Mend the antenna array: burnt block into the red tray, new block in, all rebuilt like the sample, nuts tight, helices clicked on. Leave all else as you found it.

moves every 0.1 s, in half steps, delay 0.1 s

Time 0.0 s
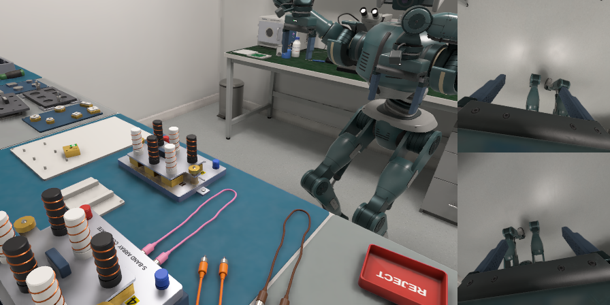C530 R562563539500600501444500583110e558520613 L611578452500600501444500583110e681533426

hold
B502499501
B507498502
B515497504
B522495506
B529493508
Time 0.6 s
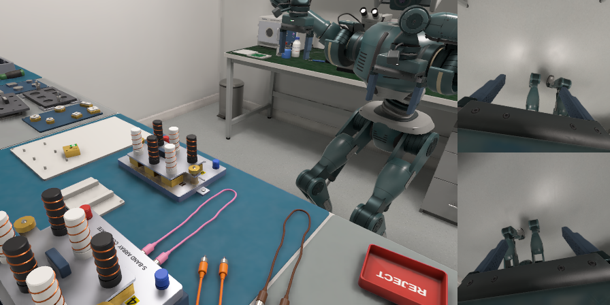C530 R558563537500600501443500582110e554520611 L608578450500600500443500582110e679533425

B536491509
B542490511
B547489513
B552487514
B557486515
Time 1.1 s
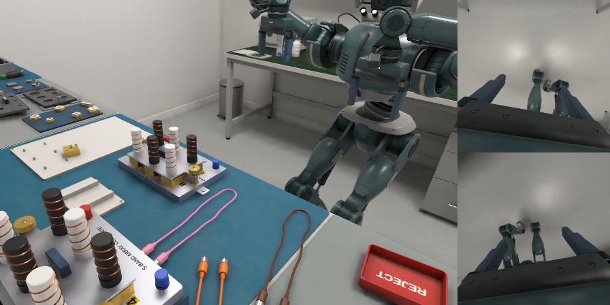C530 R537563524500600501439500580110e532520599 L591578439500600501440500580110e664533418

B560486516
B563485517
B565485518
B567484518
B568484518
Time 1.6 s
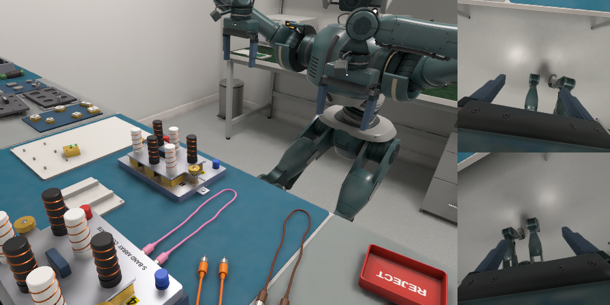C530 R506563502500600501434500575110e497520577 L565578421500600500435500576110e640533405

B568484519
B567485518
B565485518
B563485517
B560486516
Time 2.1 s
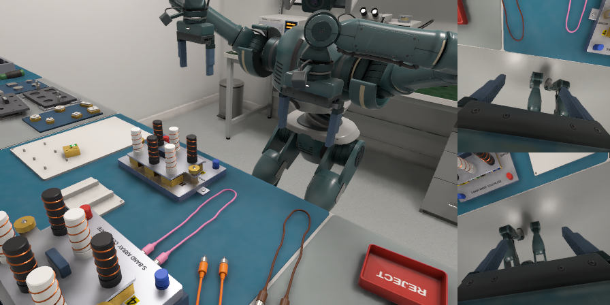C530 R474563476500600501429500571110e460520551 L539578400500600501430500571110e615533389

B556487515
B551488514
B546489512
B540490511
B534492510
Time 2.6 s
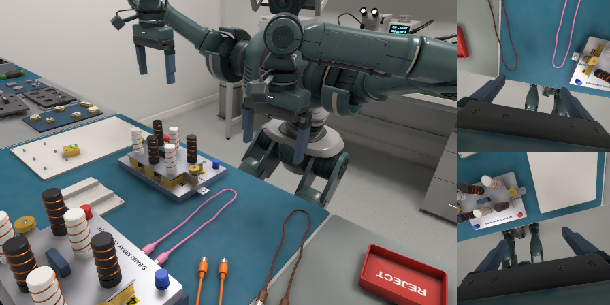C530 R451563455500600501425500567110e431520527 L519578383500600501426500567110e596533375

B527493508
B520495505
B514497503
hold
hold
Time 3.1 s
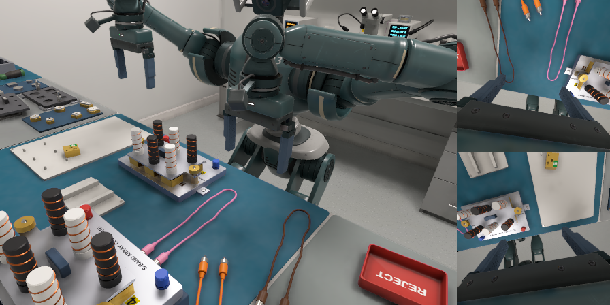C530 R441563446500600501424500565110e419520516 L512578375500600501424500566110e587533368

hold
hold
hold
hold
hold
R514506485500500500460
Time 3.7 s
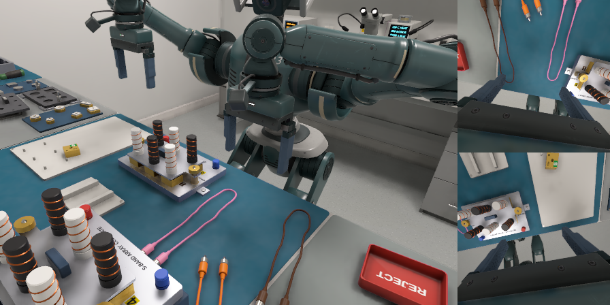C530 R442563446500600501424500565110e419520516 L512578375500600501424500566110e587533368

R530514470500500500460
R544524453500500500460
R553536443500500500460e516486434
R552554446500500500460
R541570456500500500460
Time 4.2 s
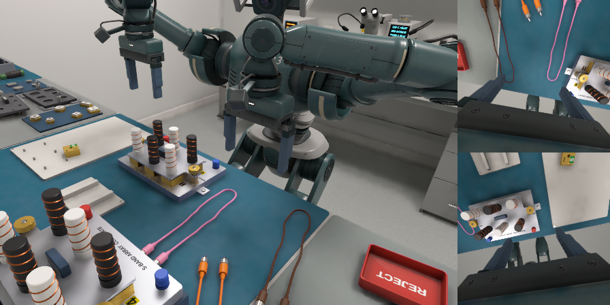C530 R450569437500600501424499565082e421518504 L512578375500600500424500566110e587533368

R524582475
R508586492e491524479
R500570498498498500500
R500548500
R500524500
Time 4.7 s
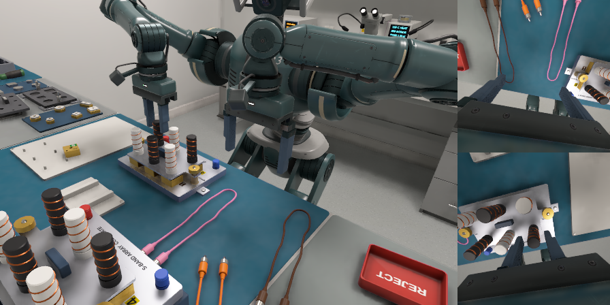C530 R456589430500600501424499565042e420523494 L512578375500600500424500566110e587533368

hold
hold
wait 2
R500498500500502500500
R498496500500502500460
R498496500500500500460
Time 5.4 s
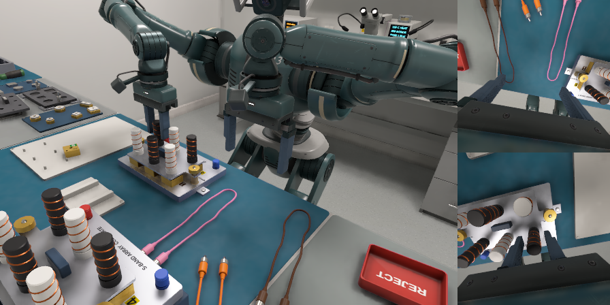C530 R456592430500600501424500565042e419524494 L512578375500600501424500566110e587533368

R500498500500500500463
hold
hold
hold
L497500503500500500460
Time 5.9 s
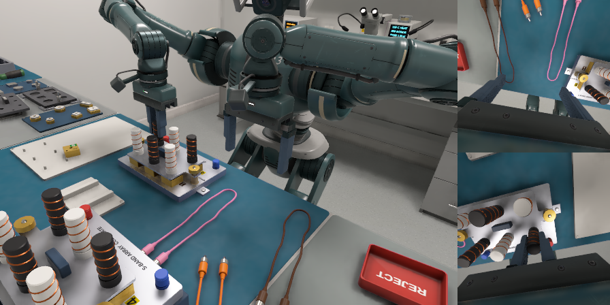C530 R456592430500600501424500565022e419524494 L512578375500600501424500566110e587533368

R500488502 L486496515500500500460
R500476502 L470492532500500500460
R500458502 L451488550500500500460
R497452505 L438484563500500500460
R483460519 L429484567500500500464e421464512
